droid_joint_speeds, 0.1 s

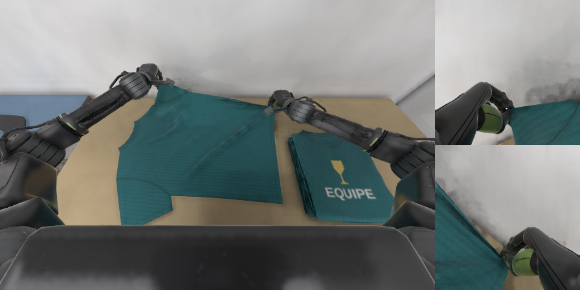R joints 62 54 -79 96 14 -41 71, 622 -261 61, 41 1 -91, 91 5 41, 0, tips 17 55 119, 24 57 126, 5 56 126, -12 50 122, -28 52 109. L joints 63 46 -65 92 15 -54 65, 674 260 150, 49 6 -87, -86 -9 -50, 0, tips 13 -49 120, 25 -54 125, 4 -57 126, -12 -50 122, -27 -53 110. Torso joints 392. Base. Head 0 57. Camera 93 0 547, 54 0 -84, 0 -100 0

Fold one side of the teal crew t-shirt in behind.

[-0.01, 0.02, 0.01, 0.05, -0.01, -0.03, 0.01, 1.00, 0.000, 0.000, 0.000, 0.000, 0.000, 0.000, 0.000, 0.000, 0.000, 0.000, 0.000, 0.000, 0.000, 0.000, 0.000, -0.03, 0.04, 0.01, 0.07, -0.01, -0.02, 0.02, 1.00, 0.000, 0.000, 0.000, 0.000, 0.000, 0.000, 0.000, 0.000, 0.000, 0.000, 0.000, 0.000, 0.000, 0.000, 0.000, 0.000, 0.000, 0.000, 0.00, 0.00, 0.00]
